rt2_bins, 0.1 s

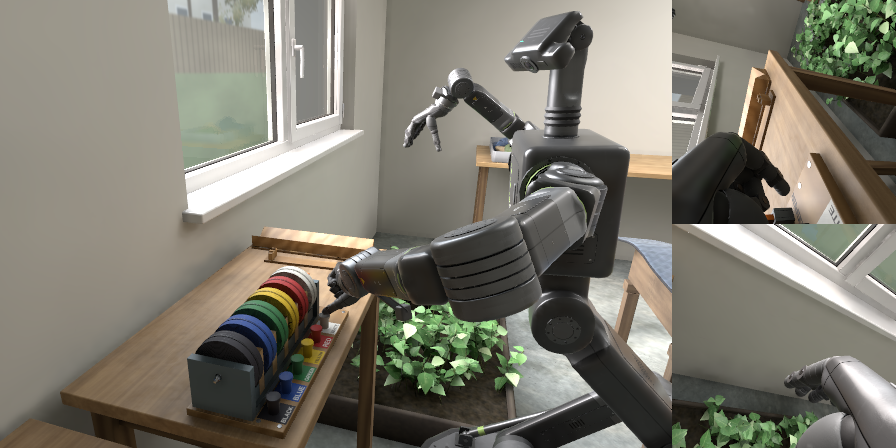R 327 -471 305, 0 0 -100, 91 -42 0, 96, tips 15 -12 123, 21 106 124, 4 106 125, -13 107 122, -28 104 102. L 426 180 53, 59 -13 -80, 9 99 -10, 17, tips 6 -25 123, 15 -71 126, 6 -43 74, -10 -41 66, -22 -39 60. Base. Camera 191 988 534, 26 -91 -33, -96 -28 1

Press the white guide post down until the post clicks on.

0 128 128 128 128 128 128 0 128 128 128 128 128 128 128 128 128 128 128 128 128 128 128 128 128 128 128 128 128 198 128 128 128 128 128 128 128 128 128 128 128 128 128 128 128 128 128 128
